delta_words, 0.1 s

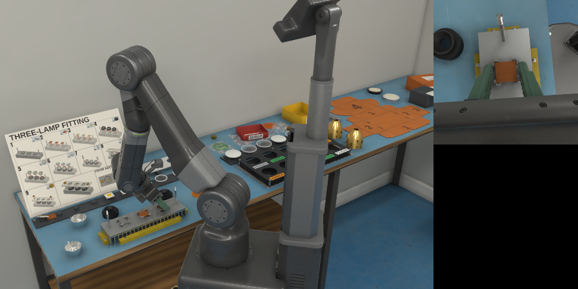R -192 919 1334, 45 84 30, 55 0 -83, 37. Base. Camera 975, 0 46 89, 100 1 0

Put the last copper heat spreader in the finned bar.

R left 1 up 7 tipaway 0
